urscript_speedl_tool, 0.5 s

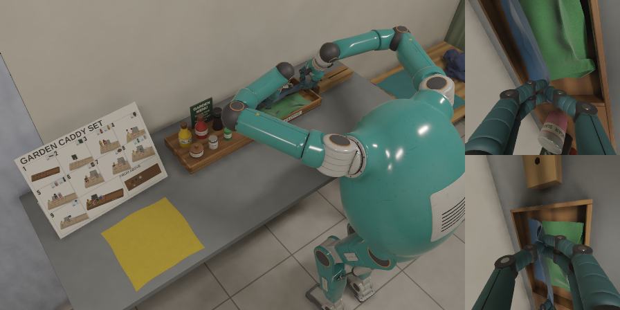R 288 1148 1434, -26 89 36, 46 45 -77, 0, tips 0 -5 145, 12 8 146, -12 7 148. L 118 1159 1336, -26 89 38, 15 42 -90, 0, tips 0 12 145, 12 -1 147, -12 1 145. Base. Camera 2074, 0 74 67, 100 0 0

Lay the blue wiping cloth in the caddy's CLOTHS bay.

speedl(in_tool([0.003, 0.036, 0.009, -0.07, 0.00, -0.03]), a=5) # right
rq_move(254) # right
set_thumb([0.000, 0.000, 0.000]) # right
set_index([0.000, 0.000, 0.000]) # right
set_middle([0.000, 0.000, 0.000]) # right
speedl(in_tool([0.018, 0.039, -0.020, -0.02, 0.01, -0.05]), a=5) # left
rq_move(255) # left
set_thumb([0.000, 0.000, 0.000]) # left
set_index([0.000, 0.000, 0.000]) # left
set_middle([0.000, 0.000, 0.000]) # left
set_base([0.000, 0.000, 0.000])
